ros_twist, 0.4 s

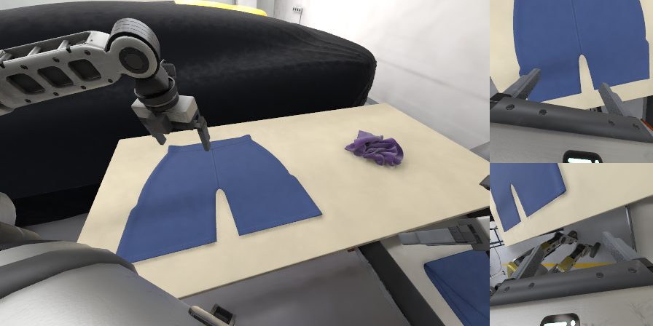R 381 -252 354, 1 56 -83, 47 -73 -49, 110. L 363 301 452, 19 4 -98, 20 -98 0, 110. Base. Head 23 46. Camera 114 31 721, 64 27 -72, 39 -92 0

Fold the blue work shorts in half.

right_twist: {linear: {x: 0.070, y: 0.195, z: 0.008}, angular: {x: 0.11, y: 0.14, z: 0.14}}
right_gripper: {position: 0.110}
left_twist: {linear: {x: 0.000, y: 0.000, z: 0.000}, angular: {x: 0.00, y: 0.00, z: 0.00}}
left_gripper: {position: 0.110}
cmd_vel: {linear: {x: 0.000, y: 0.000}, angular: {z: 0.000}}
head: {pan: 0.00, tilt: 0.00}
